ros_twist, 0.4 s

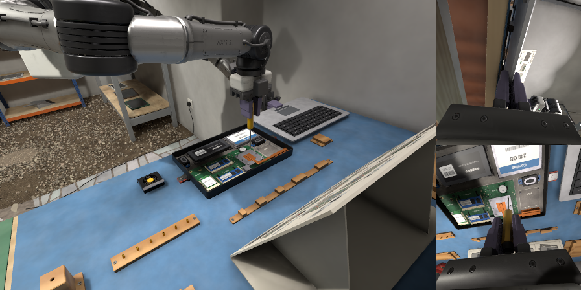R 576 -99 141, 0 0 -100, 67 74 0, 16. L 639 231 12, 75 -66 0, 0 0 100, 5. Base. Camera 659 -672 406, -26 80 -54, 96 26 -7

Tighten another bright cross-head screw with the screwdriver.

right_twist: {linear: {x: 0.002, y: 0.001, z: 0.000}, angular: {x: 0.01, y: 0.01, z: -2.25}}
right_gripper: {position: 0.000}
left_twist: {linear: {x: 0.000, y: 0.000, z: 0.000}, angular: {x: 0.00, y: 0.00, z: 0.00}}
left_gripper: {position: 0.000}
cmd_vel: {linear: {x: 0.000, y: 0.000}, angular: {z: 0.000}}
